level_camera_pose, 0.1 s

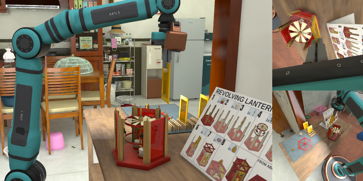R 115 137 1101, -1 100 1, 98 0 22, 3. Camera 491, 0 21 98, 100 -1 0
R529534525499600501598500522003

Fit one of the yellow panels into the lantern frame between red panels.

R526539517499600500598501522000
